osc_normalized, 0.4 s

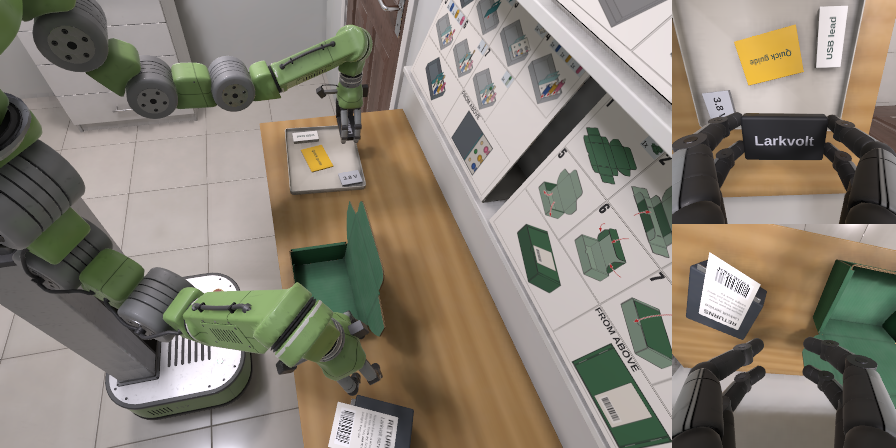R 503 -399 192, 40 7 -91, -17 98 0, 44, tips 18 -30 147, 18 30 147, -18 30 147, -18 -31 147. L 642 281 103, 0 0 -100, 7 100 0, 90, tips 18 53 147, 18 -53 147, -18 -53 147, -18 54 147. Base. Camera 400 -594 862, 15 57 -81, 98 -20 4

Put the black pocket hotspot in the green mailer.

[0.003, 0.001, -0.001, 0.000, 0.000, 0.000, 0.31, 0.000, 0.000, 0.000, 0.000, 0.000, 0.000, 0.000, 0.000, 0.000, 0.000, 0.000, 0.000, -0.152, -0.197, 0.011, 0.000, 0.001, 0.014, -0.20, 0.000, 0.000, 0.000, 0.000, 0.000, 0.000, 0.000, 0.000, 0.000, 0.000, 0.000, 0.000, 0.000, 0.000, 0.000]
